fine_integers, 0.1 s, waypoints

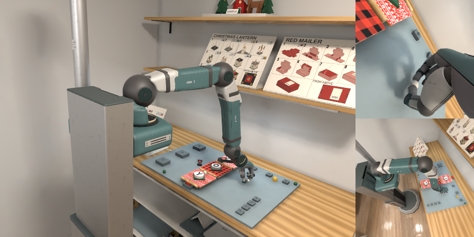R 608 -170 900, 6 -26 -96, 100 0 6, 3, tips 17 33 106, 18 59 108, 7 44 68. Base. Camera -484 -718 1582, 68 66 -30, 71 -70 5
60776,-17027,89978,20583,20497,-2042,304,1735,3318,10648,1823,5893,10764,653,4350,6814,0,0,0

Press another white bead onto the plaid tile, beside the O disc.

60815,-16694,89959,26766,15525,3351,34,1835,3618,10448,1830,5660,10633,645,4333,6879,-2,1,-1
